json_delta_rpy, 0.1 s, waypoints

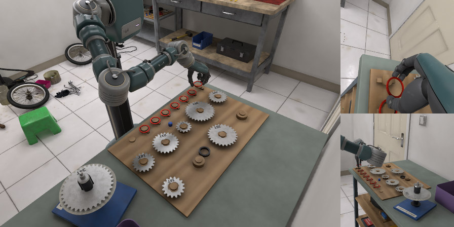R 427 75 52, 1 0 -100, 59 81 0, 37, tips 15 21 124, 24 72 125, 6 73 125, -10 40 57, -22 40 52. Base. Camera 815 -720 653, -42 61 -67, 84 55 -4

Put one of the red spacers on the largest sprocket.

{"arm": {"position": {"x": 4.5, "y": -99.0, "z": 28.3}, "rotation": {"roll": 0.0, "pitch": 0.0, "yaw": 0.1}, "grip": 0.23, "thumb": {"thumb_x": 0.3, "thumb_y": 9.2, "thumb_z": -1.8}, "index": {"index_x": -0.5, "index_y": -3.3, "index_z": -0.6}, "middle": {"middle_x": -0.1, "middle_y": -5.3, "middle_z": -1.6}, "ring": {"ring_x": -0.5, "ring_y": 1.6, "ring_z": -1.3}, "little": {"little_x": 0.0, "little_y": 1.1, "little_z": -1.2}}, "base": {"forward": -0.1, "left": 0.0, "turn_left": 0.0}}
